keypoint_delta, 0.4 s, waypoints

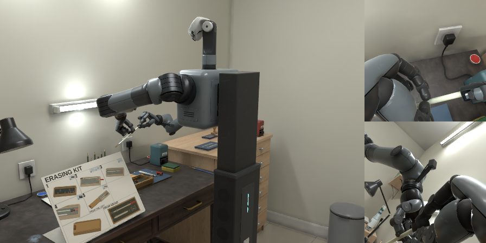R -242 410 2053, -64 45 -62, -34 -89 -30, 0, tips 14 35 123, 24 52 125, 6 44 71, -13 40 63. L -287 452 2005, 63 74 22, 71 -43 -56, 0, tips 17 -37 108, 24 -51 110, 6 -45 63, -14 -43 56. Base. Camera 696, 0 19 98, 100 0 0

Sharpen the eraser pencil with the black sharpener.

R500504499509496488493507512t506515495i499486494m500500495r500501495 L502498501499501500499501500t507478488i499524475m500500500r500500500 B500500500
